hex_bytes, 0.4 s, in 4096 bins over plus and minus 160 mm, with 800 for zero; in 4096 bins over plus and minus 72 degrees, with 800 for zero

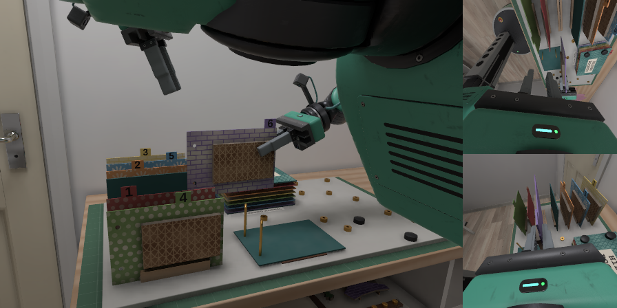R 67 167 674, -85 42 -32, -35 0 94, 11. L -99 34 550, 38 93 -2, 7 -1 100, 27. Base. Camera 1211, 1 26 97, 100 -2 0

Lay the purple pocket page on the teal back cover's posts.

75B7E068A8957F1989ED8800800800800800800C20800800800
